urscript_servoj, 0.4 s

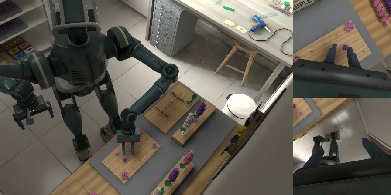R joints -2 122 30 117 -49 97 -141, 313 -314 385, 0 0 -100, 0 -100 0, 110. L joints 88 25 -105 102 -125 57 63, 514 12 98, 47 -25 -85, -46 -89 0, 31. Torso joints 379. Base. Camera 980 -279 1369, -46 35 -82, 51 85 8
servoj([-0.0278, 2.1241, 0.5242, 2.0432, -0.8571, 1.6890, -2.4649]) # right
rq_move(0) # right
servoj([1.5291, 0.4334, -1.8406, 1.7838, -2.1893, 0.9880, 1.1082]) # left
rq_move(184) # left
set_torso([0.379])
set_base([0.000, 0.000, 0.0000])

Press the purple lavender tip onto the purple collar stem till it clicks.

servoj([-0.0274, 2.1264, 0.5262, 2.0394, -0.8540, 1.6921, -2.4662]) # right
servoj([1.5102, 0.3596, -1.8432, 1.7199, -2.2015, 0.9840, 1.1279]) # left
set_torso([0.377])
